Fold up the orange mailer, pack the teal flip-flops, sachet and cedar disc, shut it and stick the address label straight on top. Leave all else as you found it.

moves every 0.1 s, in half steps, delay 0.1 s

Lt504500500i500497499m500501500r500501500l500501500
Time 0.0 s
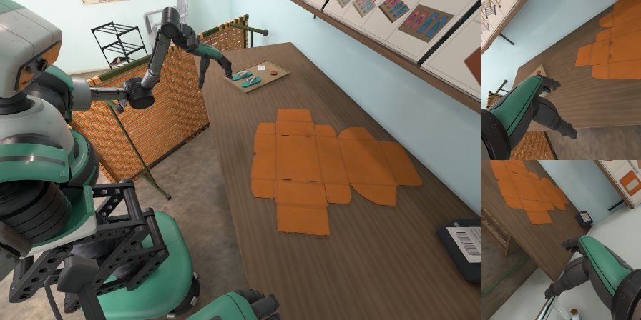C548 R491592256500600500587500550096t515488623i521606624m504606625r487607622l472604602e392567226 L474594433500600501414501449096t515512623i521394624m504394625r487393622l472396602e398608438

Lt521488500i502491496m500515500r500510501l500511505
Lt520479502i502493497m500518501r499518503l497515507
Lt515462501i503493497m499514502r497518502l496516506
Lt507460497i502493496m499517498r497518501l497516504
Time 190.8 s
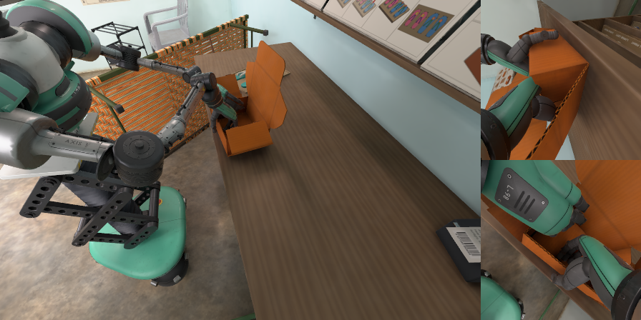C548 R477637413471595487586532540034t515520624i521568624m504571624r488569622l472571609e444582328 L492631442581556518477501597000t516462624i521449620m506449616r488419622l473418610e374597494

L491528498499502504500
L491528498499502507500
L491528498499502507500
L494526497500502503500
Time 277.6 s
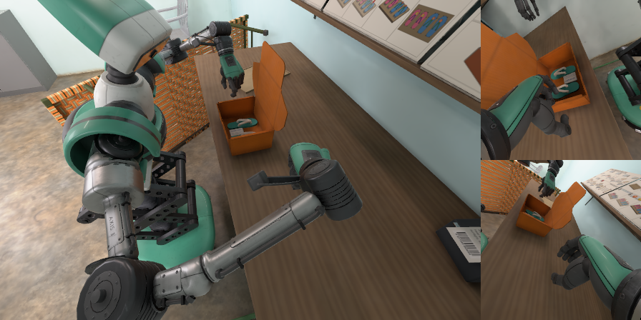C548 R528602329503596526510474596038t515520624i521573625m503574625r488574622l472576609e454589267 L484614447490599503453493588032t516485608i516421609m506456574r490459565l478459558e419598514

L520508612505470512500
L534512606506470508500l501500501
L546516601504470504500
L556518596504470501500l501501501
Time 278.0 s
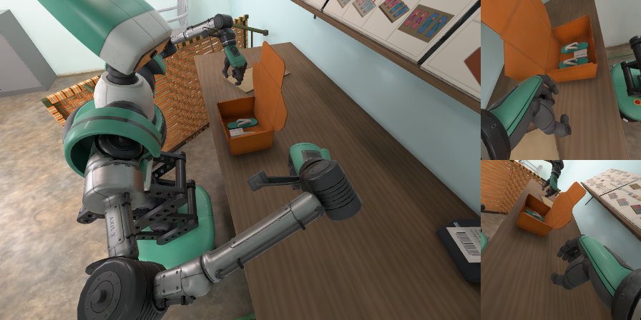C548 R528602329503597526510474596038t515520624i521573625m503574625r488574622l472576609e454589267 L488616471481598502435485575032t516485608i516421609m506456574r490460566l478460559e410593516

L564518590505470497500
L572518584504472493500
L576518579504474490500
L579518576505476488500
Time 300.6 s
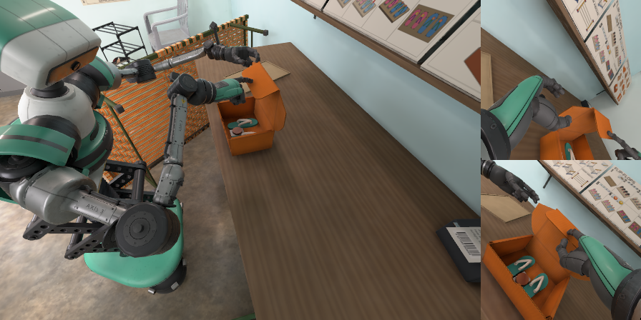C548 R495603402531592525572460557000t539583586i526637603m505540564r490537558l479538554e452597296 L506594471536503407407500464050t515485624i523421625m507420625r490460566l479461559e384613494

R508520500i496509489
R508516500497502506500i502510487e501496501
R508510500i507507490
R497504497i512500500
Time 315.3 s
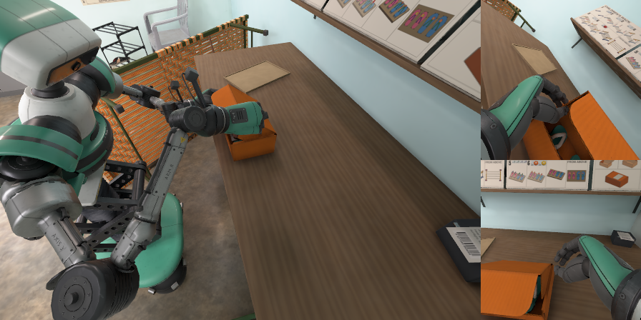C548 R506592372516577562596474507005t515537624i524557625m506557625r490541566l479539560e436600271 L485614433599510486486500401000t516464624i524449625m506449623r490458556l478458551e386636478

R520482553479448478500
R514488559483446474500
R510494560486446474500
R505500561489446474500
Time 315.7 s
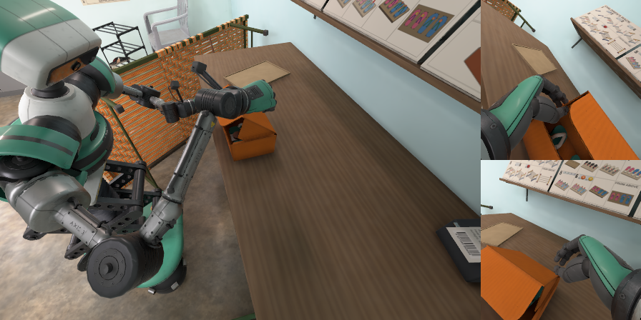C548 R510589383506584554580464548005t515537624i524557625m506557625r490541566l479539560e445599282 L485614433599510486486500401000t516464624i524449625m506449623r490458556l478458551e386636478

R500506559489446474500 Lt499485495i498505499m499508496
R496510558489446474500
R492516554486448474500
R489522552483448474500
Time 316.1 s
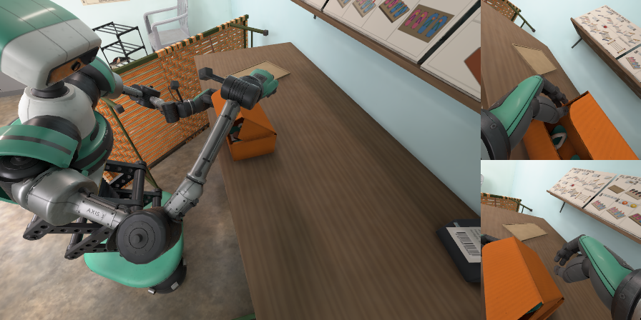C548 R509590396501588548546457578005t515537624i524557625m506557625r490541566l479539560e452600295 L484614433599510486486500401000t515464624i523449625m505450623r490458556l478458551e386636478

R487526547479448476500
R484528542479452476500
R484522524486470485500
R488516505
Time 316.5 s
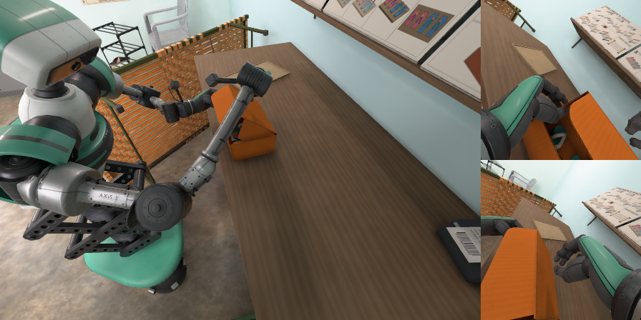C548 R506596405502594535508465593005t515537624i524557625m506557625r490541566l479539560e456598309 L484614433599510486486500401000t515464624i523449625m505450623r490458556l478458551e386636478

R491512495e496502486
R494508495
R496504499
hold
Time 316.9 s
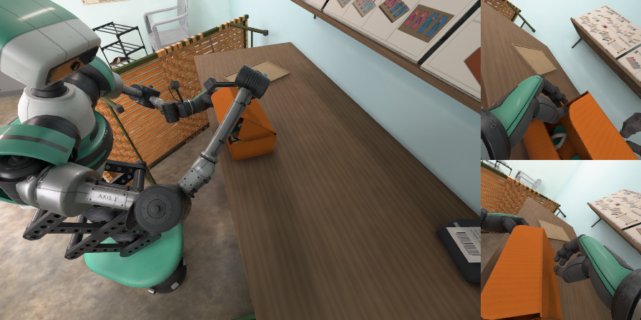C548 R504598404502594534506466594005t515537624i524557625m506557625r490541566l479539560e456598308 L484614433599510486486500401000t515464624i523449625m504450623r490458556l478458551e386636478

hold
hold
R489502498500512500500 Lt499492498i500503499m500504498
R477504498500524500500 Lt500501500i500501500m500501500
R476504500500518500500 Li500499500m500499500
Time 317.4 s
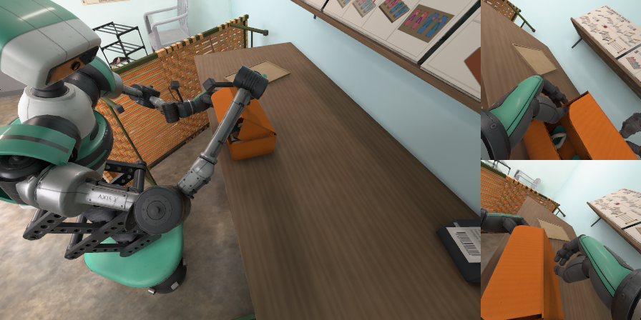C548 R503599404503594534510466593005t515537624i524557625m506557625r490541566l479539560e455599307 L485614433599510486486500401000t515464624i523449625m504450623r490458556l478458551e386636478

R482502500 L500502500t500501500i500498500m500498500
R492502500500500500500 L490498502t500501500i500497500m500497500
R497500500t501499501 L478492504t500502500i500497500m500497500
Rt501498501 L468490509t500504500i500491500m500494501r500500503l500502502e476504508
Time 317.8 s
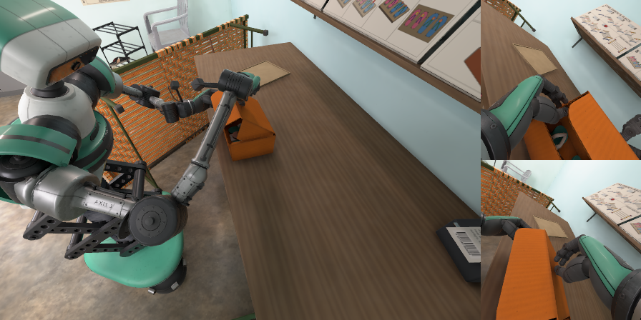C548 R500599404506594534517466592004t514538624i524557625m506557625r490541566l479539560e454600303 L484614433598510486486500401005t515467625i523447626m504448624r490458556l478458551e385636478

Rt501498501 L466490517500502503500t500504499m501494501r500501504l501502503e461504513
L477494549504518517500m501494501r500503504l500502506e437462559
L493494577509534529500i500498500m501497501r500501505e418398601
L504488579515542535500m501498501
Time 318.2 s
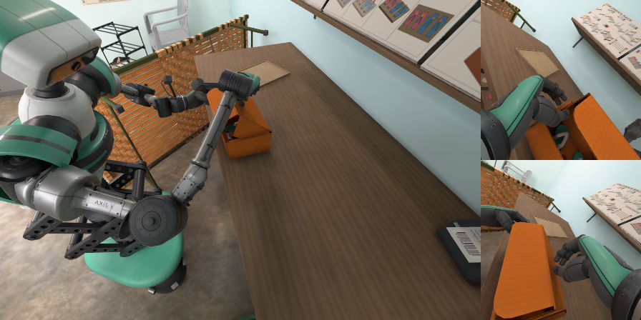C548 R500599404506594534517466592006t515536625i524557625m506557625r490541566l479539560e454600303 L478613438597516481480500402018t515473624i523439626m505441625r490459560l479460555e377633484

L511478569522542536500t499498500r500500504l501500502
L516470554529540534500t499498500r500500502l501500502
L519462541533540529500t499497500r500500502
L520458531537540525500
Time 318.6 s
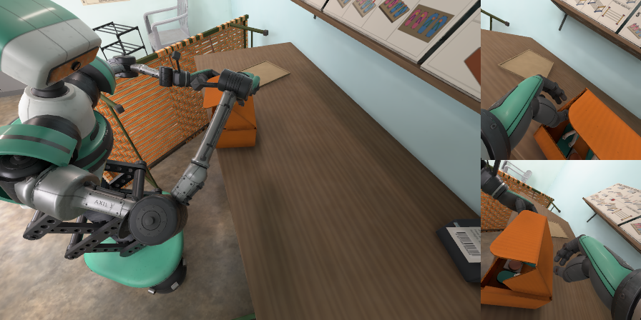C548 R499599404506594534517466592006t515536625i524557625m506557625r490541566l479539560e454600303 L479610452580544459451506413019t515472624i523438625m506439625r490460565l479461559e363606501

L520454523539540519500t500497500
L516456515540542515500
L512458508539544513500
L507460501536544511500
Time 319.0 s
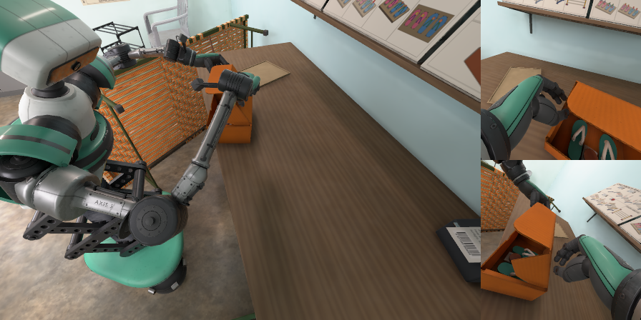C548 R500599404506594534517466592006t515536625i524557625m506557625r490541566l479539560e454600303 L482603456557568454426519435017t515470624i523438625m506439625r490459566l479461559e364598503

L504464496536546508500
L498466490536548505500i501502500
L494468486534550504500
L492470479534550504500t498498499
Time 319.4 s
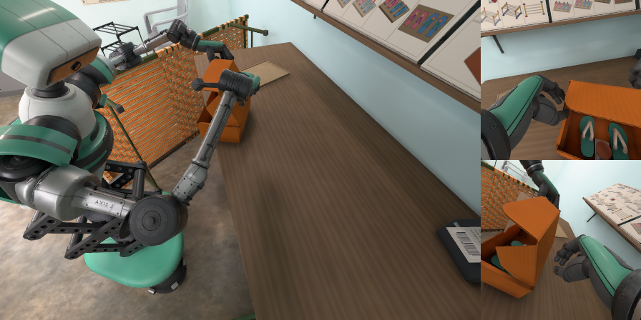C548 R500599404506594534517466592006t515536625i524557625m506557625r490541566l479539560e454600303 L482596456537583459408526470018t516471625i523438626m506439625r490459566l479461559e372597502

L490472472534550501500t497497499i500502499
L485476465534550495500t499499500
L484482458532550491500t500499501i499500500
L484486448532548488500t501499500i500499500
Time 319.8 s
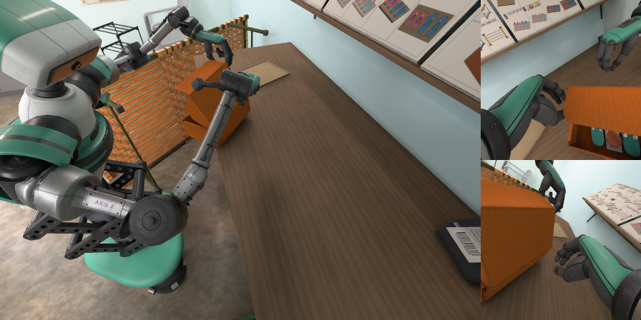C548 R500599404506594534517466592006t515536625i524557625m506557625r490541566l479539560e454600303 L480590451523593470405528512014t514469624i524440625m506439625r490459566l479461559e381597500

L485488438532546483500t501499500
L485496427531542474500
L486504417528538469500
L488510414524534465500
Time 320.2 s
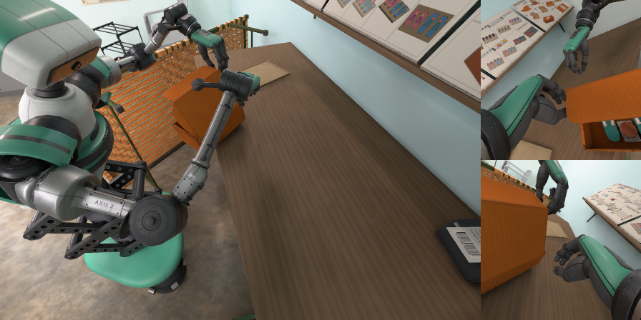C548 R500599404506594534517466592006t515536625i524557625m506557625r490541566l479539560e454600303 L477588438528595485420532550014t515468624i524439625m506439625r490459566l479461559e388598498

L491514411521530462500e510516492
L494518411518526462500
L495520412515524462500
L497520417515522465500
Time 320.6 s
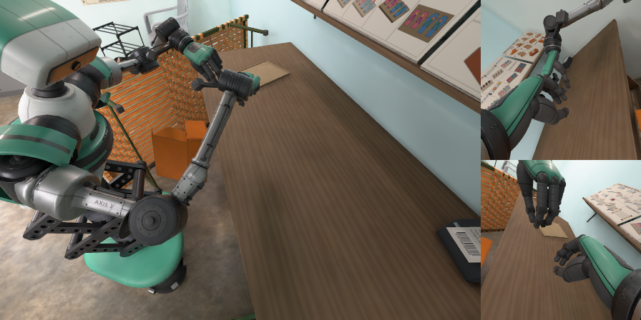C548 R500599404506594534517466592006t515536625i524557625m506557625r490541566l479539560e454600303 L475591419550586492444540573014t515468624i524439625m506439625r490459566l479461559e391602495

L496518427514520470500
L498512455509512481500
hold
hold
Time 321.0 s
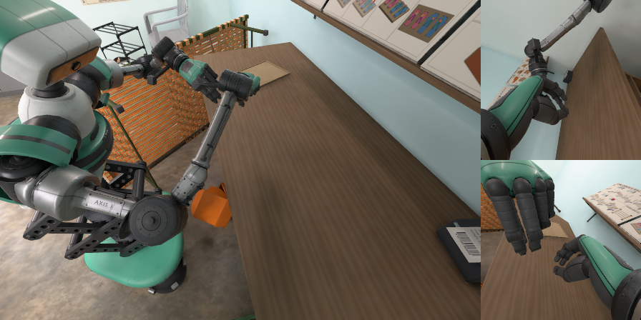C548 R500599404506594534517466592006t515536625i524557625m506557625r490541566l479539560e454600303 L476594405566575492463542583014t515468624i524439625m506439625r490459566l479461559e396607492

hold
hold
hold
hold
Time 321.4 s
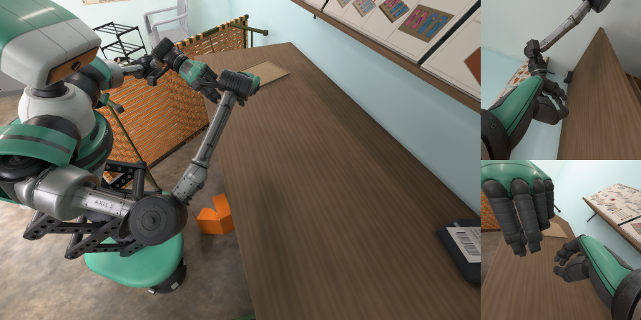C548 R500599404506594534517466592006t515536625i524557625m506557625r490541566l479539560e454600303 L476594405566574492464542583014t515468624i524439625m506439625r490459566l479461559e395607492

hold
hold
hold
hold
